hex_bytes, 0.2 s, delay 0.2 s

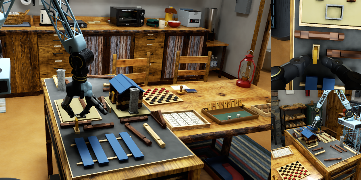R -233 593 1204, -10 98 14, 92 4 38, 22, tips 0 -24 176, 30 125 157, 0 21 178, -30 125 157. Camera 1564, 2 36 93, 100 -7 0

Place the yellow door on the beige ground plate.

7E67FB8977FC80281CDB0800800800800800800800800800800800800
